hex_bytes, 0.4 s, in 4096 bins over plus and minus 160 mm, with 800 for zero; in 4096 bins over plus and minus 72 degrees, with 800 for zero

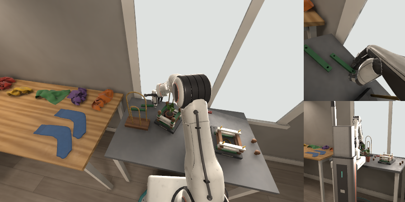R 25 762 727, -5 100 -5, -11 4 99, 26, tips 21 42 177, 30 90 178, 6 90 178, -18 90 173, -39 93 155. Base. Camera 791, 0 70 71, 100 0 0

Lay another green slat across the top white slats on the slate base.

8477CC76C7DF7CB8A1CFF800800800800800800800800800800800800800800800800800800
